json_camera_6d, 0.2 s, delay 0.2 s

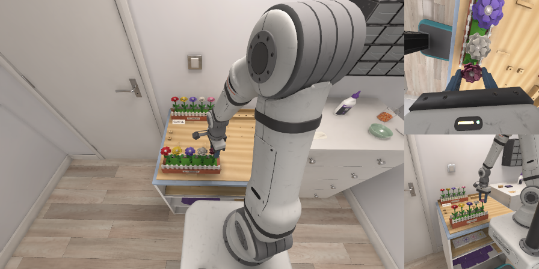R 60 80 725, 1 62 78, -30 -74 60, 46. Base. Head 2 51. Camera 793, 0 -63 -78
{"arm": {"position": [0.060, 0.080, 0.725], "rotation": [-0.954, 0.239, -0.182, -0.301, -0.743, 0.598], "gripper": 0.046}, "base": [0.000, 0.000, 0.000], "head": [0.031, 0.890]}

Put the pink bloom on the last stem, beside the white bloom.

{"arm": {"position": [0.060, 0.082, 0.728], "rotation": [-0.954, 0.239, -0.182, -0.301, -0.743, 0.598], "gripper": 0.046}, "base": [0.000, 0.000, 0.000], "head": [0.029, 0.888]}
